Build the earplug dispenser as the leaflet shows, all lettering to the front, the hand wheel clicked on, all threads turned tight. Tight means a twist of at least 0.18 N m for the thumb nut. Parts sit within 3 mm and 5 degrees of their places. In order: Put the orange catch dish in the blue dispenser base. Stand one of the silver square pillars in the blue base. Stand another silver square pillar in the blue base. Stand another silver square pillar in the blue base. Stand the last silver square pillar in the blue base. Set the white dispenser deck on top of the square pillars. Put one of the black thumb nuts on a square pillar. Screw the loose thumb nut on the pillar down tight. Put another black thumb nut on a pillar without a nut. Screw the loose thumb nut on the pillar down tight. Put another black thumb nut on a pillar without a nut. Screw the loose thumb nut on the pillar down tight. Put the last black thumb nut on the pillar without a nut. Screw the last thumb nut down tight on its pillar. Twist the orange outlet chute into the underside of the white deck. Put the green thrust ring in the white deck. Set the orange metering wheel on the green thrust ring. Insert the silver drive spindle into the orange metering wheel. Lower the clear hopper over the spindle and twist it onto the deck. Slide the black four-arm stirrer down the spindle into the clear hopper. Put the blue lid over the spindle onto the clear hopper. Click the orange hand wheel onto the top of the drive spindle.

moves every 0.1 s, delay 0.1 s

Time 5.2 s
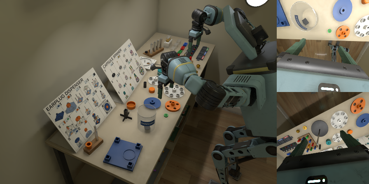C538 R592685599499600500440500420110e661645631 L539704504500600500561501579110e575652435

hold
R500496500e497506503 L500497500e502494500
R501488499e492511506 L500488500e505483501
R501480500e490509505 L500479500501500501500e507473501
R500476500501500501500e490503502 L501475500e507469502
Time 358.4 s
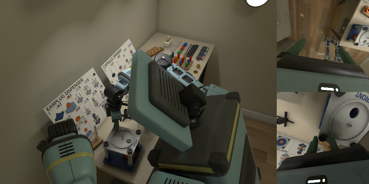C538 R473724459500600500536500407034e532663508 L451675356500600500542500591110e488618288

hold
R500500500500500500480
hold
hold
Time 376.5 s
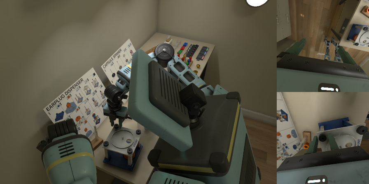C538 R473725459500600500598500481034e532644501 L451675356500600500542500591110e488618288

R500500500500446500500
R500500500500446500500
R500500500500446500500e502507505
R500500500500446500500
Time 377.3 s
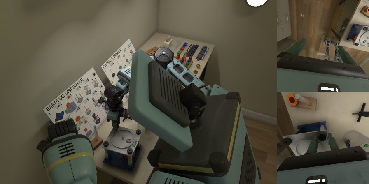C538 R473725459500600500505500600034e532652505 L451675356500600500542500591110e488618288

R500501500500446500500
R500500500500446500500e500506502
R500500500500446500500
R500500500499446500500
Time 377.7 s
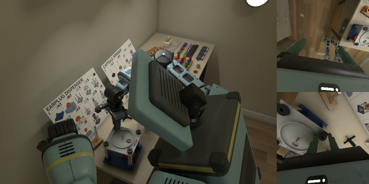C538 R473725459499600500431499572034e532655506 L451675356500600500542500591110e488618288

R500500500499447500500e501504502
R500501500500446500500
R500500499500446500500
R500501500500446500500
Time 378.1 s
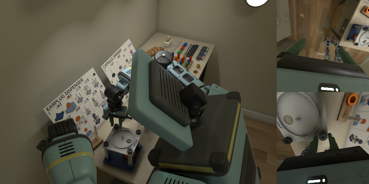C538 R473725459499600500400499501034e532658507 L451675356500600500542500591110e488618288

R500500500500446500500
R500500500500446500500e500503501
R500500500500446500500
R500500500500446500500
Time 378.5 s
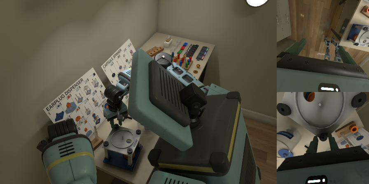C538 R473725459499600500430499428034e532661508 L451676356500600500542500591110e488618288

R500500500499447500500
R500500500499447500500e499504500
R500500500500446500500
R500500500500450500500
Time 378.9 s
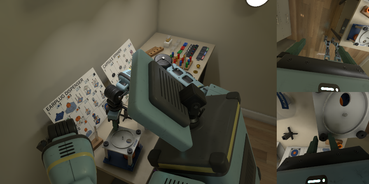C538 R473725459500600499503499400034e532663508 L451675356500600500542500591110e488618288

R500500500500469500500
R500499500500488500500
hold
R500501500500500500480
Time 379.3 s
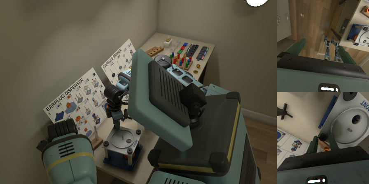C538 R473725459500600499541499409034e532664508 L451675356500600500542500591110e488618288

hold
hold
hold
hold
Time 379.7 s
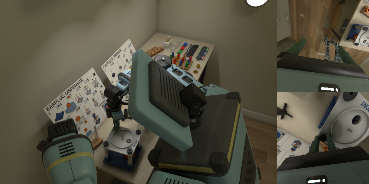C538 R473725459500600499540499409024e532664508 L451675356500600500542500591110e488618288

hold
R500500500500523500500e499494498
R500500500501545500500
R500500500501553500500
R500500501500554500500
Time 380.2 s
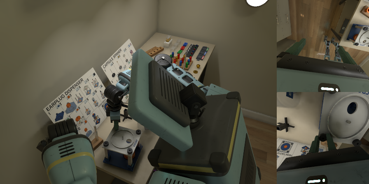C538 R473725459500600499489499401024e532662508 L451675356500600500542500591110e488618288

R500500501500554500500e500494499
R500500501501554499500
R501500500501554499500
R501500500501554499500e500493498
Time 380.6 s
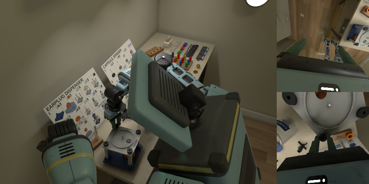C538 R472725459499600499421499439024e532660508 L451675356500600500542500591110e488619288

R501500500500554499500
R501500500500554499500
R501500500500554499500e500492497
R501500500500554499500
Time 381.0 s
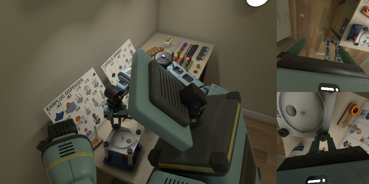C538 R472725459499600499401499515024e532657507 L451676356500600500542500591110e488618288

R502500500500554499500
R502500501500554499500
R502500500500554499500e500491497
R502500500500554499500
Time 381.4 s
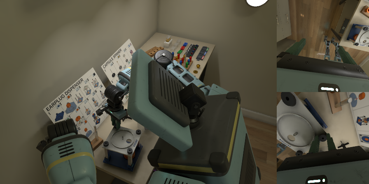C538 R472725459498600500434499575024e532656507 L451675356500600500542500591110e488618288

R502500500500554499500
R502500500500554499500
R502500500500554499500e499492496
R502500500500554499500
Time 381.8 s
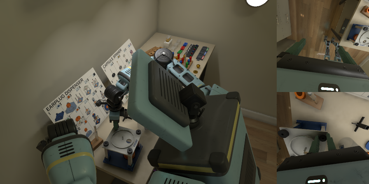C538 R472725459499600500519500598024e532652505 L451675356500600500542500591110e488618288

R502500499500554499500
R502500499500553499500e499490495
R502500499500546499500
R502500499500537499500
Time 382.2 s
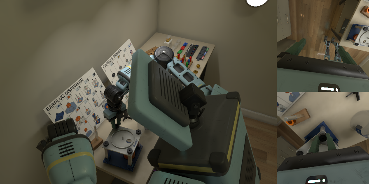C538 R472725459499600500580501559024e532648503 L451675356500600500542500591110e488618288

R502500499500526499500
R502500499500517499500
R501500499500513499500
R501500499500512499500
